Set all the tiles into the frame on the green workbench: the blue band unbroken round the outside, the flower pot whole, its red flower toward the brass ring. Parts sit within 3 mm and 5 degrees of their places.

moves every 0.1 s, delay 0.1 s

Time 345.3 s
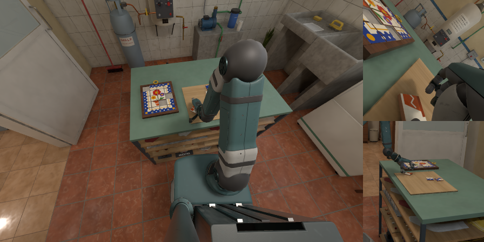C560 R524671377501595530479471593032t516514609i516579610m506544574e536543316

R501500500497512515500
R501500500498512515500
R502500500498512514500
R502501500498512514500
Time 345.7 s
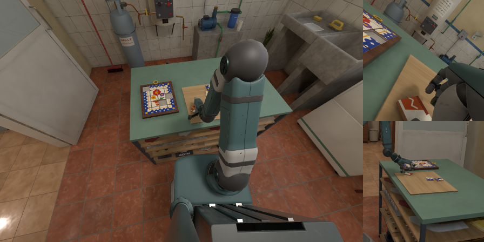C560 R523671377486595527502473596032t516514609i516579610m506544574e536543317

R501501499498512515500
R501501499498512515500
R501500500498512514500
R501500500498512515500
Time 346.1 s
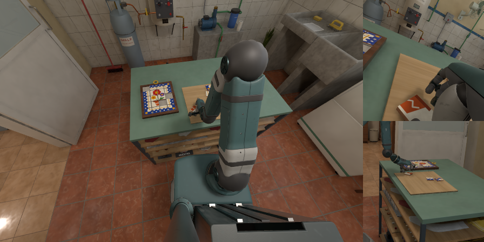C560 R523671377471591528524478595032t516514609i516579610m506544574e537544318

R501500500498512515500
R501501500498512515500
R501501500498511514500
R501501500498511514500
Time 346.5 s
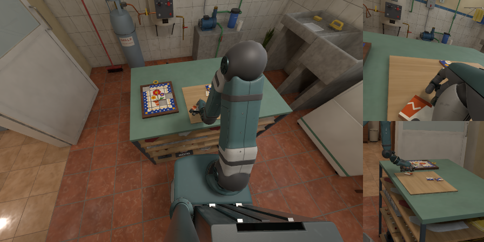C560 R523671377457584532544489589032t516514609i516579610m506544574e537545319

R501500500498510513500
R501500500499509511500
R501501500499506508500
R501501500499504505500
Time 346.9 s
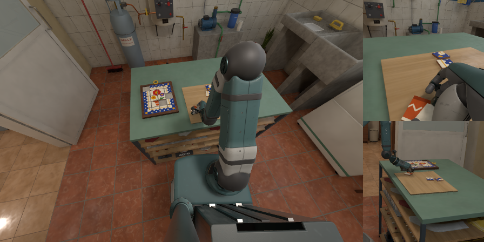C560 R523671377448578536556498583032t516514609i516579610m506544574e537546320

hold
R501500500500501501500
hold
R500500500
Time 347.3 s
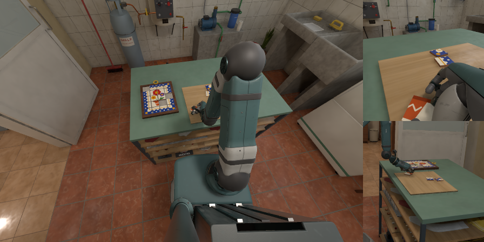C560 R523671377447577537557500582032t516514609i516579610m506544574e538546320

hold
R500502500499499499500
R499507501498497496500
R499510502498497496500
R500509501
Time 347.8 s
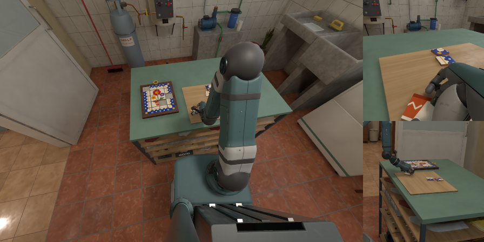C560 R523673378449579534555500583032t516514609i516579610m506544574e537546321

R500507500
hold
R500502500
hold
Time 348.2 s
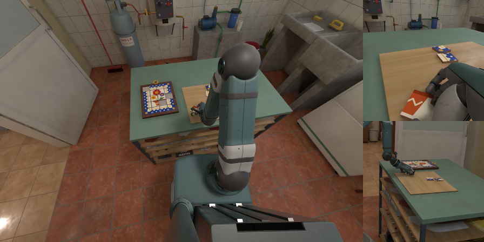C560 R523675378449579533555500584032t516514609i516580610m506544574e537548323

Rt500504499i500496499
Rt501514497i502487496m500500497
Rt501522495i503479493
Rt502523494i504478492m500500497
R500500500498498498500t502523493m500500497
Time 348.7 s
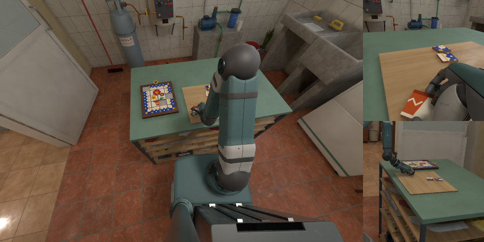C560 R523675378449579534555500584028t516517609i516577609m506544572e537548323

R500500501497496495500i504479491m500500497
R499499501496494493500t501522493m500500497
R499499501495492491500m500500497
R499500501494490489500
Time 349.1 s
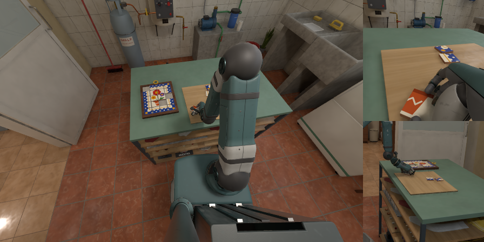C560 R523675378453583528551500586028t517517609i517577609m506544569e537547321

R500500501494489488500m500500497
R499500501495488489500
R499500500496488489500m500500497
R499500500496488489500
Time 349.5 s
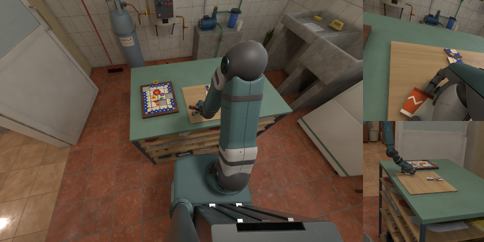C560 R523676378465593513535500594028t517517609i517577609m506544565e537544318

R499501500497488490500
R499501501498489491500m500501499
R499501501498491493500
R499501500498494495500t500521493i502481493
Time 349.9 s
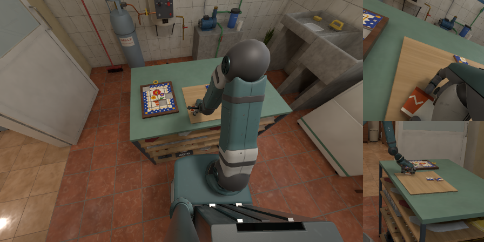C560 R523675378477597505519499598029t517517609i517577609m506544563e537542316

R500500500499497497500t500519494i502483494
R500499499500499499500t500510498i501491498
R500497500t501500500i501500500
R499497500t500500499
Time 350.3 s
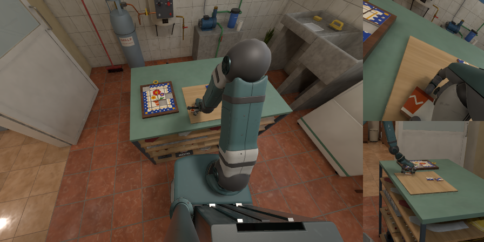C560 R523675377480598503515500599029t517517609i517577609m506545563e537542315

R499498500
R500500500
R500502500i500500501m500500501
R500503500i499500501
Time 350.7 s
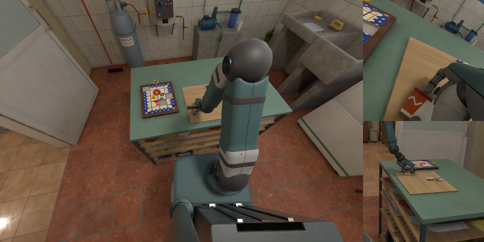C560 R523674377480598503515500599029t517517608i517577609m506545563e537542315

R500503500i499501501m500499502
hold
Rt500501499
Rt498498500i499498499m500500510
hold
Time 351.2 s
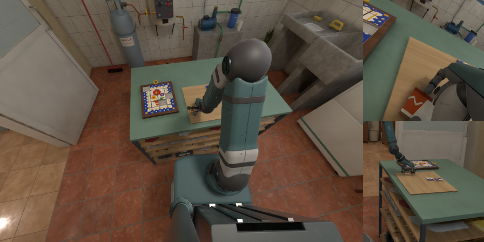C560 R523675378480598504515499599029t517516608i517576609m506544565e537542316

Rt499502500i500495498m500500507
R500502499t501512498i502488496m500500499
Rt502521494i503482492m500500497
Rt501516496i502487495m500500497
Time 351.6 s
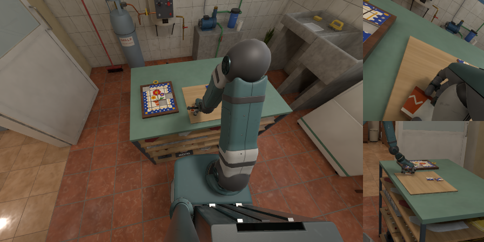C560 R523675377480598503515500599018t516522607i518567605m506544572e537542316

Rt500494500i498510504m500500502
Rm500500502
Rm500500502
Rm500500502
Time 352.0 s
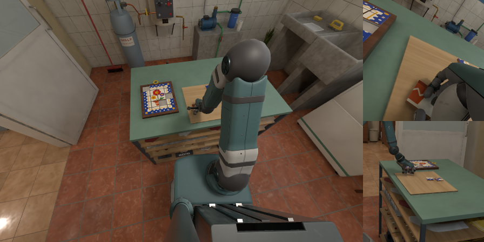C560 R523675377479598503515500599019t517522606i517570607m506543573e537542316

Ri500503501
Rt499495501i499509502
Rt498492505i498513507
Ri498514508
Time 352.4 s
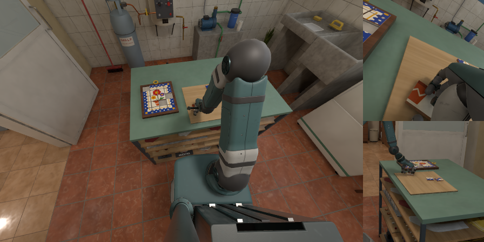C560 R523675378480598504515500599028t516516608i516576608m506543574e537542316

Ri498515508
Rt500498502i498514506
Ri498514504
R498506501i498514504
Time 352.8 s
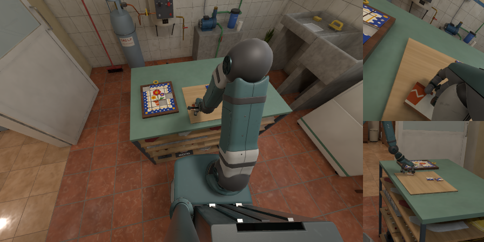C560 R524674378480598505515498599035t515512612i516580613m506543574e537541316

R498505501i498514503
R498504500
R498500500i498511502
R498495500t500502496i499499497
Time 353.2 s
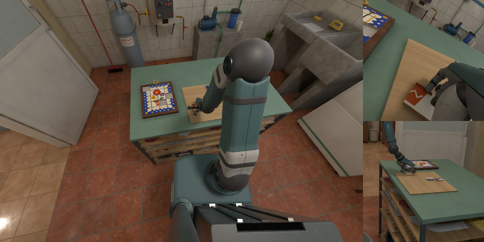C560 R524673378480598505515498599039t515512612i514589615m506543574e537541314

R498495501t500506499i501490499m500500499
Rt501513498i503478497m500500497
R499499500t502520496i504475494
Rt500499500i500500499m500500501
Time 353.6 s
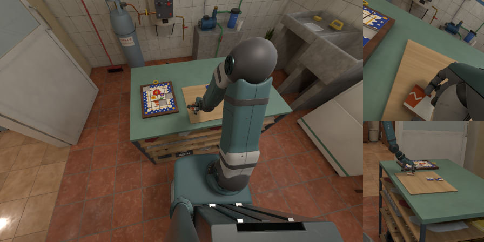C560 R523672378480598503515500599023t516521610i516574613m506543573e537540313

Rt500500498i500500497m500500499
Rt499487500i498513499m500500502
hold
Ri499507500
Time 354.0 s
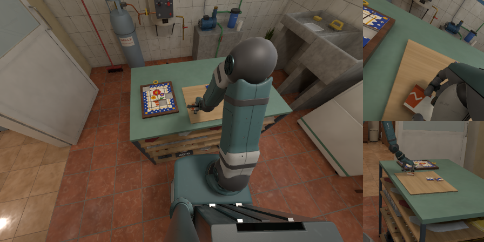C560 R523672377479598503515500599028t516517609i516577609m506543574e537540312

R500500502
R501500504
R501501508500501501500
R501502511500502501500
